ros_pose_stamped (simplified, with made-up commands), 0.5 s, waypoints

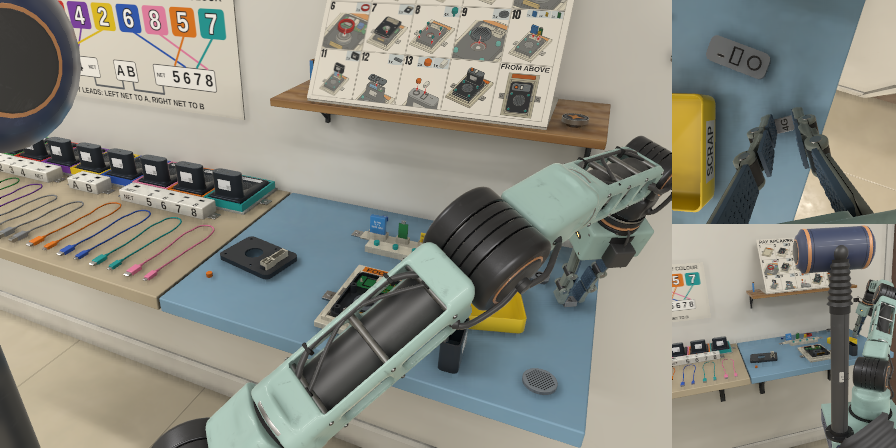R 696 -141 30, 23 24 -94, 72 -70 -1, 21. Base. Camera -148 -317 578, 68 56 -48, 63 -77 -1
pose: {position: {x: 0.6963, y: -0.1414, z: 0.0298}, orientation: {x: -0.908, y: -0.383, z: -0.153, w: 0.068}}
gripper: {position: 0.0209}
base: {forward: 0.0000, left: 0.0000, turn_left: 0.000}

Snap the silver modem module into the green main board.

pose: {position: {x: 0.6864, y: -0.1283, z: 0.0588}, orientation: {x: -0.891, y: -0.422, z: -0.150, w: 0.075}}
gripper: {position: 0.0080}
base: {forward: 0.0000, left: -0.0001, turn_left: 0.000}
